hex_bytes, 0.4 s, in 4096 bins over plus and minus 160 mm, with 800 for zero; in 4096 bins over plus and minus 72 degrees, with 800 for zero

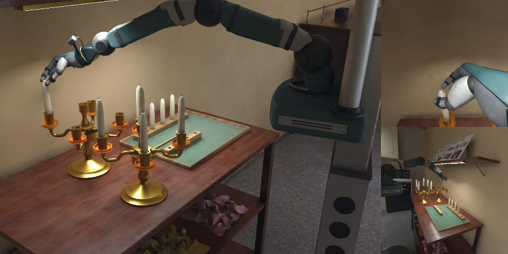R -475 409 1315, -61 66 -44, -60 -2 80, 15, tips 15 26 125, 15 68 126, 6 44 73. Base. Camera 1503, 1 40 92, 100 -2 0

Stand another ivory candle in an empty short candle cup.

7958515AF7EE78E7EAD4D80D7F980080280C801800800800800800800
